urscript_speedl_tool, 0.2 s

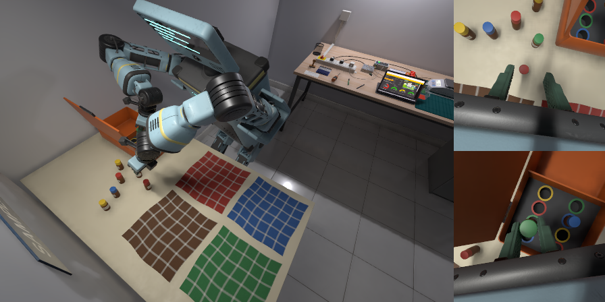R -364 671 707, -43 90 0, -4 -1 100, 26. L -298 671 501, -37 90 25, 55 0 83, 49. Base. Camera 831, 4 74 67, 100 -6 0

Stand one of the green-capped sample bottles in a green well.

speedl(in_tool([-0.046, 0.000, 0.094, 0.00, 0.00, 0.00]), a=5) # right
rq_move(205) # right
speedl(in_tool([-0.064, -0.012, 0.117, -0.01, -0.49, 0.00]), a=5) # left
rq_move(142) # left
set_base([0.000, 0.000, 0.00])
